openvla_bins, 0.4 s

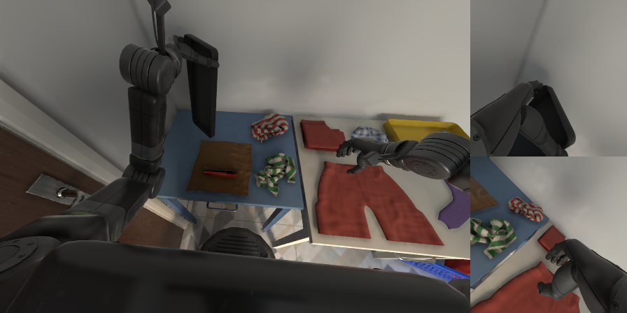R 372 19 528, 0 55 84, -9 -83 54, 50, tips 15 14 124, 21 79 125, 4 79 125, -13 79 122, -27 82 110. L -99 -298 453, 65 -32 69, 68 64 -35, 96, tips 15 25 117, 22 -117 116, 5 -116 120, -12 -116 116, -29 -110 98. Base. Head 5 55. Camera 1377, 0 -55 -84

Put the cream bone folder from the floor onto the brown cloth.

128 128 128 128 128 128 133 128 128 128 128 128 128 128 128 128 128 128 128 128 128 128 119 127 115 136 120 92 255 128 128 128 128 128 128 128 128 128 128 128 128 128 128 128 128 128 128 128 128
